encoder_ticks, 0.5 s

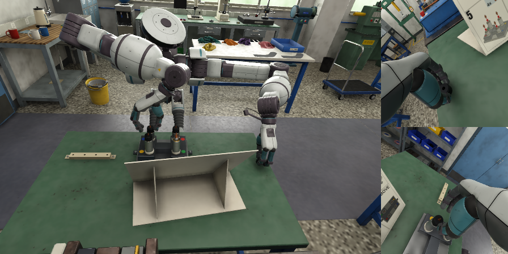R joints 164 19 -114 98 110 -111 159, 697 -59 191, 0 0 -100, -2 -100 0, 40, tips 20 28 153, 34 88 154, 9 88 154. L joints 142 81 -104 113 70 -60 40, 727 454 33, 0 0 -100, -100 -2 0, 23, tips 22 -36 153, 34 -79 154, 9 -78 154. Torso joints 249. Base. Camera 1422 32 717, -81 9 -58, 7 100 6
3912,2262,752,3168,3299,780,3852,40,20,28,153,34,88,154,9,88,154,3668,2964,868,3335,2843,1369,2502,23,22,-36,153,34,-79,154,9,-78,154,249,0,0,2048

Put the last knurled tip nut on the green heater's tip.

3898,2378,826,3334,3046,905,3446,39,21,28,154,34,87,155,9,88,154,3714,2887,892,3406,2815,1240,2697,8,22,-51,149,32,-72,152,9,-71,152,249,0,0,2048
